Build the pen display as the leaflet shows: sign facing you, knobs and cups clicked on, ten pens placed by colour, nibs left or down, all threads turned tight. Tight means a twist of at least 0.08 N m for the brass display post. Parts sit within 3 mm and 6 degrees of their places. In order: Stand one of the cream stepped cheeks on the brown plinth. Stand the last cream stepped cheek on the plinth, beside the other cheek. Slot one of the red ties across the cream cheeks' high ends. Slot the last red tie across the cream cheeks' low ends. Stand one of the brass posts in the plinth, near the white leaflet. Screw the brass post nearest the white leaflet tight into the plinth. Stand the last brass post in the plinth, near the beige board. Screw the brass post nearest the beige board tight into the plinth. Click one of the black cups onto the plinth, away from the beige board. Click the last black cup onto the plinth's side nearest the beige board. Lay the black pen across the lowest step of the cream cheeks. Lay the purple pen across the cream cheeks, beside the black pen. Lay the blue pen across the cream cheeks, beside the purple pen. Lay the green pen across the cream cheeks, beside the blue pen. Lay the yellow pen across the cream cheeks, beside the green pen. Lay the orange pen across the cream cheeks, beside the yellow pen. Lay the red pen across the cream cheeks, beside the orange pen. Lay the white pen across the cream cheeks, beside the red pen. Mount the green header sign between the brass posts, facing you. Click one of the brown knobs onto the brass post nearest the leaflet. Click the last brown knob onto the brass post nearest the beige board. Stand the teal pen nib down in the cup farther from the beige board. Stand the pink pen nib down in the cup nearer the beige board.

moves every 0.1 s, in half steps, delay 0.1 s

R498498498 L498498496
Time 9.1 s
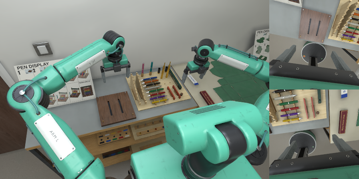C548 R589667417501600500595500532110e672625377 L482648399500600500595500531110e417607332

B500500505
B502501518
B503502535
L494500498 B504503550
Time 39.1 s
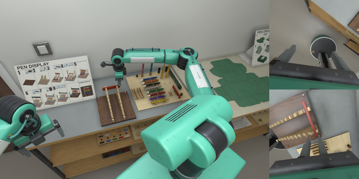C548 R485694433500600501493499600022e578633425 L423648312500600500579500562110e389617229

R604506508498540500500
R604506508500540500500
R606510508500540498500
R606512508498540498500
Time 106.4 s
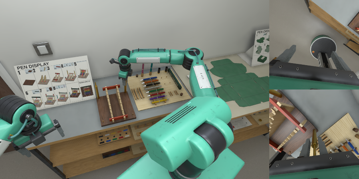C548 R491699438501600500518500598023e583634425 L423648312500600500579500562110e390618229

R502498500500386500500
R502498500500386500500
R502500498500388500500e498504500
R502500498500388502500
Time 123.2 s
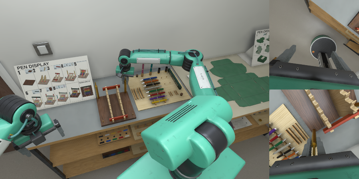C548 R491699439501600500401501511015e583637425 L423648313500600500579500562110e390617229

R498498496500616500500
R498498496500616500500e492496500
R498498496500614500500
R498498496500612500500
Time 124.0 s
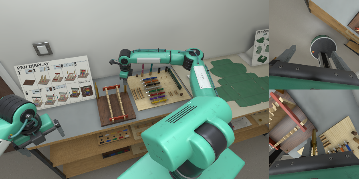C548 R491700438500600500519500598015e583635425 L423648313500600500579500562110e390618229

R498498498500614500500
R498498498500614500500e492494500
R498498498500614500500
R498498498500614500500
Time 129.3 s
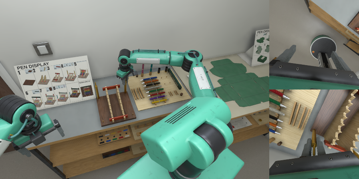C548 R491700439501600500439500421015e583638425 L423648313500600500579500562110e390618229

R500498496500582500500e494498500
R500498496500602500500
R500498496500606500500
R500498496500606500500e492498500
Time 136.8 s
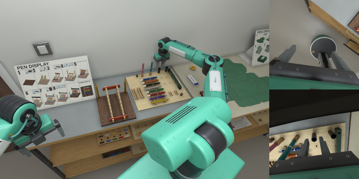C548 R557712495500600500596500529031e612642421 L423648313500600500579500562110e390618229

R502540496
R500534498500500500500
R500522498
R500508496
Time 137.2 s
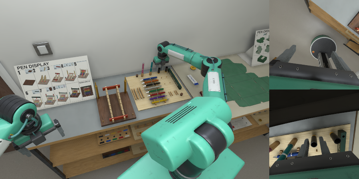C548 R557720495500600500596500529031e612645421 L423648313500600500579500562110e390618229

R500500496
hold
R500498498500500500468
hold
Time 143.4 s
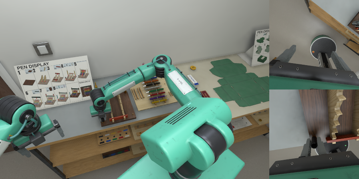C548 R459718379500600500596500529018e542640416 L423648312500600500579500562110e390618229

R504508500
R504500500
R504496500
R504492500
hold
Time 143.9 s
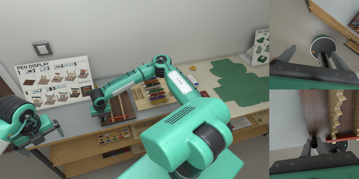C548 R459718379500600500596500529018e542640416 L423648312500600500579500562110e390618229

hold
R504498498
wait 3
R502498500500500500500
hold
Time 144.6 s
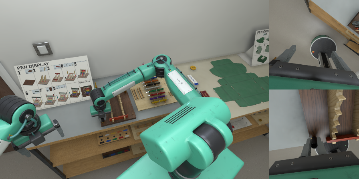C548 R459718379500600500596500529018e542640417 L423648312500600500579500562110e390618229

hold
hold
R502498500500500500511
hold
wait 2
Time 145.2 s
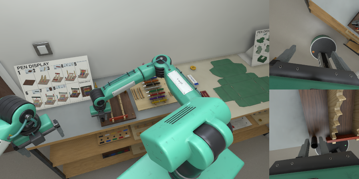C548 R459718379500600500596500529029e542640416 L423648312500600500579500562110e390618229

R504494500
R504474500
R506452504
R523438521
R544442540498500500503
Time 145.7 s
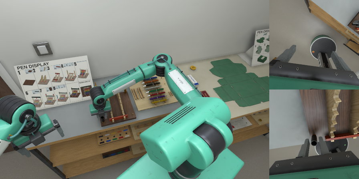C548 R459713380500600500596500529029e543638417 L423648312500600500579500562110e390618229

R562456562e575476523
R573474573
R577482577
R579486577
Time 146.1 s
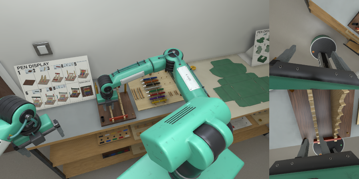C548 R470704392500600499596500529032e558633421 L423648312500600500579500562110e390618229

R579488577e584496511
R579492577e584496507
R577492577e580500503
R579494579e582508501
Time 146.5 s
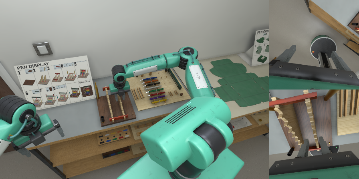C548 R486702408500600499596501529032e577632424 L423648312500600500579500562110e390618229

R579494579e580508497
R579496579e574504493
R577498577
R577496579
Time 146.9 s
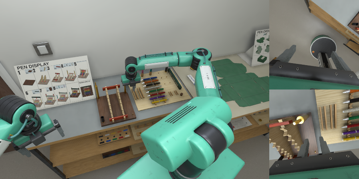C548 R500701423500600499596501529032e595633424 L423648312500600500579500562110e390618229

R579496579
R577498577e552506488
R577498577e550500486
R577498579
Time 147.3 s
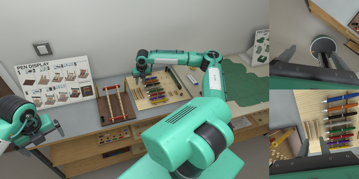C548 R516700440500600499596501529032e609635421 L423648313500600500579500562110e390618229

R577500577
R579502577
R577500577502500500500
R577502577e518502493
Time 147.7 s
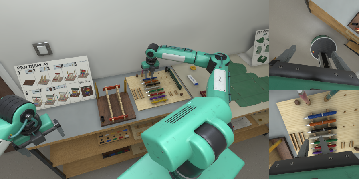C548 R534701459500600499596500529032e618637418 L423648313500600500579500562110e390618229

R577504577e512502496
R577504577e504504500
R577506577e502508500
R577508575e496508502
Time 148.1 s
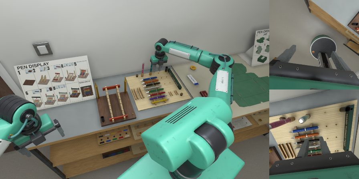C548 R550702476500600499596501529032e622638417 L423648313500600500579500562110e390618229

R575510575e486506507
R571512573
R562516564502500498500
R550520548
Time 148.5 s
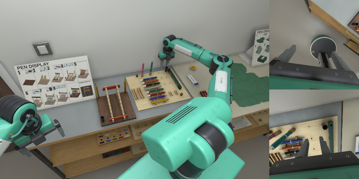C548 R565705492500600499596501529032e620639418 L423648313500600500579500562110e390618229

R529522529
R512522512
R502512502
hold
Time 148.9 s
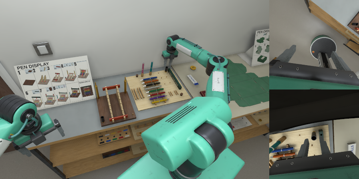C548 R572709500500600499596500529032e617642419 L423648313500600500579500562110e390618229

hold
hold
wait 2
R498498494
hold
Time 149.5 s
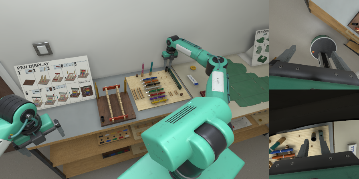C548 R572710500501600499596500529032e617642419 L423648313500600500579500562110e390618229

hold
hold
R500514496
R500532496
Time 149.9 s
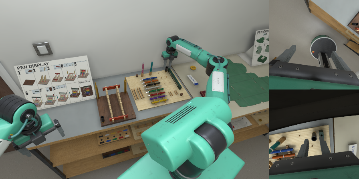C548 R572710500501600499596500529032e617642419 L423648313500600500579500562110e390618229

R500538496
R500530498
R500520498
R500508498
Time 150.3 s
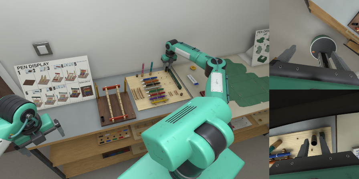C548 R572718499501600499596500529032e617645419 L423648313500600500579500562110e390618229

hold
R500498496
R500498498502500500468
hold
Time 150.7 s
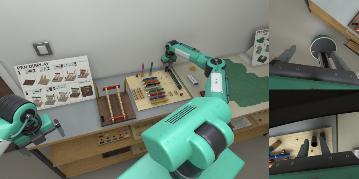C548 R572719499500600499596500529029e617646419 L423648313500600500579500562110e390618229

R500498498500500500500
hold
R500494496
R498474494e500486502
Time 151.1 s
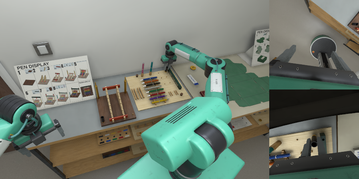C548 R572719499501600500596500529018e617646419 L423648313500600500579500562110e390618229

R493454486e506480498
R474448457e522478491
R457458428e534484487
R445466410e533484485
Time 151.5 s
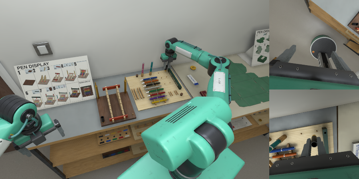C548 R568711494501600500596499529018e620642418 L423648313500600500579500562110e390618229

R440476406e526486487
R438484402
R436484402
R438486402
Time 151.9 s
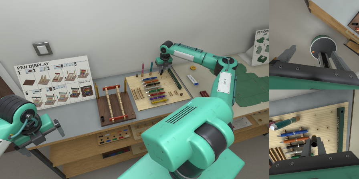C548 R556707474501600501596499529018e627639415 L423648313500600500579500562110e390618229

R438488402
R440492402e490492504
R438494402
R438494402
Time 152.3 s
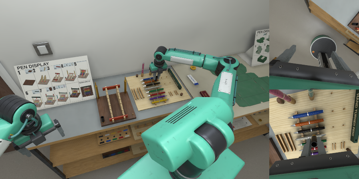C548 R544705454501600500596499529018e628639414 L423648313500600500579500562110e390618229

R438496404
R438496404
R438498402e461490517
R438500402498500502500e455488518
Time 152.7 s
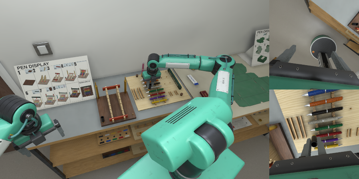C548 R531704434501600500596499529018e623638416 L423648313500600500579500562110e390618229

R440500404
R440502404498500500500
R440504404
R440510404
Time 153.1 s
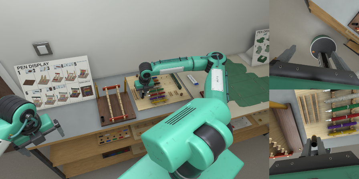C548 R519705414500600500596500529018e613636420 L423648313500600500579500562110e390618229

R443512408e421498519
R449518420e423498515
R459522433
R476526459
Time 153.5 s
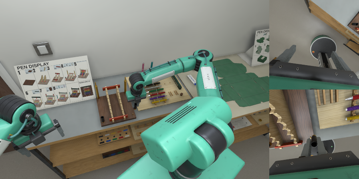C548 R507708397501600500596500529018e596636424 L423648312500600500579500562110e390617229

R489524480
R500516494
R502506498
hold
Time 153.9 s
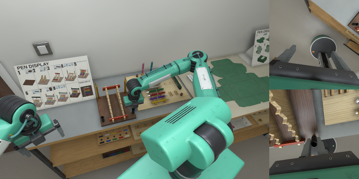C548 R505713392500600499596500529018e590638425 L423648313500600500579500562110e390618229

hold
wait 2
R504498500
R504500502
hold
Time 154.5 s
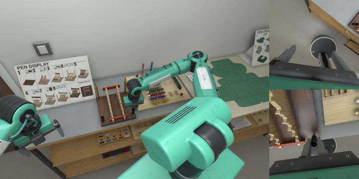C548 R505713393500600499596500529018e590638425 L423648312500600500579500562110e390618229

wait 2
R502500498
R502504500
R502508500
R502508500
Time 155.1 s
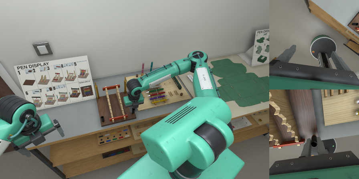C548 R505713393500600499596500529018e591639425 L423648312500600500579500562110e390618229

R502508498
R502510500
R502512500
R502516500
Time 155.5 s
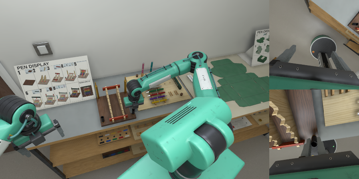C548 R505715393500600500596500529018e590640425 L423648312500600500579500562110e390618229

R502520500
R502522500
R502518500
hold
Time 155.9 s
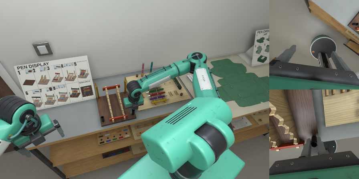C548 R505717393500600499596500529018e590641425 L423648312500600500579500562110e390618229

R502508500
R502500500
R502496500
R502492500
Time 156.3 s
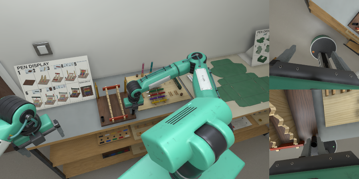C548 R505717393500600499596500529018e590641425 L423648312500600500579500562110e390618229

R502490498
hold
hold
R502498498
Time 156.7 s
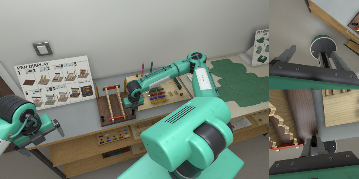C548 R505717393500600499596500529018e590641425 L423648313500600500579500562110e390618229

hold
hold
hold
R502500498500500500511
hold
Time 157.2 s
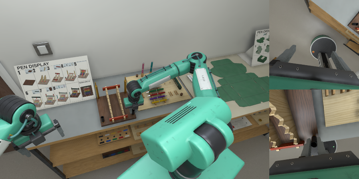C548 R505716393500600500596500529018e590641425 L423648312500600500579500562110e390618229

hold
hold
R502490500
R502470500
R506452508500494500500
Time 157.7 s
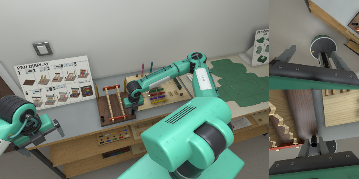C548 R505716393500600500596500529029e590641425 L423648312500600500579500562110e390618229

R519448531500478500500
R532456555500462500500
R543474572500450500500
R547490580500444500500e558498488
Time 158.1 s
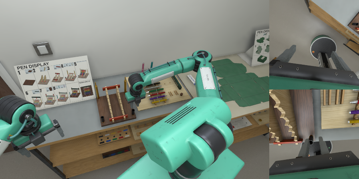C548 R508707399500600500590500543029e597637424 L423648312500600500579500562110e390618229

R547500584500442500500e556502488
R547502582500442500500e550502486
R547504582502442500500
R547504582502442500493
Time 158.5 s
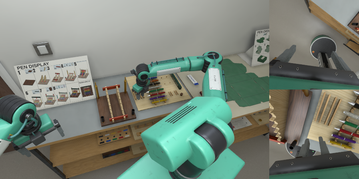C548 R517706416500600499566501575029e610637421 L423648313500600500579500562110e390618229

R547506582502442500500
R547512582502440500500
R547514582502442500500e520506493
R545514580502442500500e514504495
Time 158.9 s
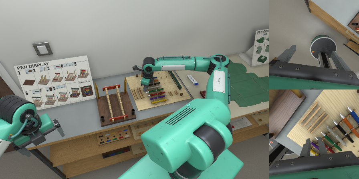C548 R527708434500600499529501596022e618640418 L423648313500600500579500562110e390619229

R545516580502442500500e512504496
R543522574502446500500
R536524565502454500500
R528526547500464500500
